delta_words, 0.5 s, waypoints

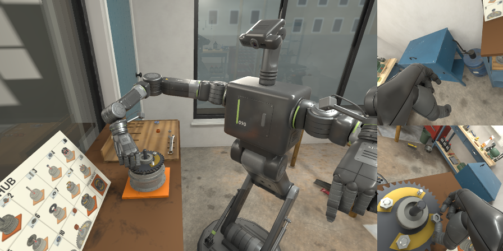R -217 491 659, 0 100 0, 56 0 -83, 12, tips 16 28 107, 18 65 108, 6 44 73, -10 40 63, -22 40 56. L 289 316 296, -1 100 0, 74 0 68, 33, tips 15 -14 124, 15 -80 125, 6 -43 74, -10 -40 66, -21 -39 60. Base. Camera 617, 0 43 90, 100 0 0

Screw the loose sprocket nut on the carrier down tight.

R right 14 away 25 ccw 13 close 1t503502499i500500500m499500501r500500503l501500503 L right 0 close 1t499500500m500500500r500500500l500500500 B500500500
